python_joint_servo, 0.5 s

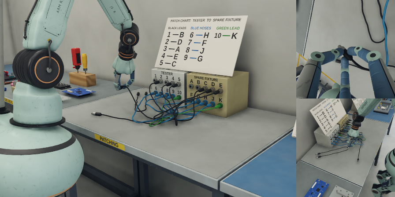R joints 0 11 128 49 36 57, 383 109 118, 12 44 -89, -11 -88 -46, 10, tips 0 -14 147, 14 5 145, -11 4 143. Torso joints 272. Base. Camera -468 -923 415, 68 69 -26, 70 -71 -4
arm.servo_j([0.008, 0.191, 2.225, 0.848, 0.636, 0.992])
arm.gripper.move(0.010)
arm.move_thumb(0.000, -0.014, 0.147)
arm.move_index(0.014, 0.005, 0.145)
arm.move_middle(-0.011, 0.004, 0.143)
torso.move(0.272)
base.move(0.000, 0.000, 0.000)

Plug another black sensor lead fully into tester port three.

arm.servo_j([-0.106, 0.077, 2.343, 0.800, 0.184, 1.515])
arm.gripper.move(0.000)
arm.move_thumb(0.000, -0.013, 0.147)
arm.move_index(0.001, 0.003, 0.140)
arm.move_middle(0.003, 0.002, 0.136)
